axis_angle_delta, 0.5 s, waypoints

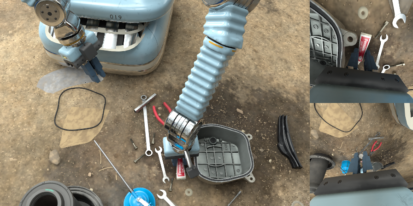R 409 84 208, 11 34 -93, -89 46 7, 13. L 541 351 16, -1 4 -100, 27 -96 -4, 22. Camera 880 337 844, -54 -10 -84, -18 98 0

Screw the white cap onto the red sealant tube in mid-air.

right position: 0.0 0.0 0.0; gripper: 1.0
left position: -0.3 -2.0 6.6; rotation: -0.51 -0.04 0.86 3.3; gripper: 1.9
